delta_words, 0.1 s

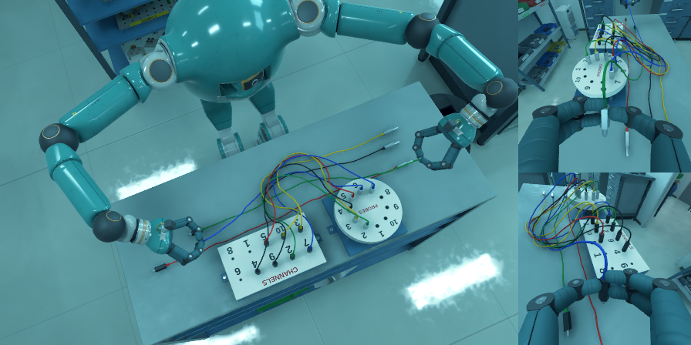R -217 993 205, 80 59 -5, 8 -19 -98, 5, tips 0 -12 129, 12 8 130, -12 11 131. L 349 959 402, -64 63 -44, -47 13 87, 5, tips 0 12 129, 12 -7 130, -12 -11 131. Base. Camera 1121, -7 93 37, 100 7 0

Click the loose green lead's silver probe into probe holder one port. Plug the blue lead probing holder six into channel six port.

R right 19 up 4 near 23 tipaway 2 cw 1 tipright 9 close 5t500508495i500494497m500492496 L left 25 up 4 near 39 tipnear 4 tipleft 9 close 5t500490494i500507496m500510495 B500500500
